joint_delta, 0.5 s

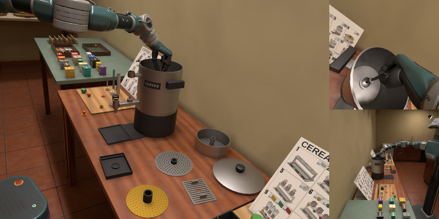R joints 81 69 -89 80 62 -50 42, 629 -459 309, 4 -2 -100, 94 -33 4, 2, tips 15 36 124, 24 53 125, 5 55 125, -10 43 56, -22 42 51. Torso joints 809. Base. Camera -171 -1206 656, 68 58 -45, 69 -71 12

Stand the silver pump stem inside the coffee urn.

R500500500500500500500508t500495500i500503500m500504500r500500500l500500500 B500500500
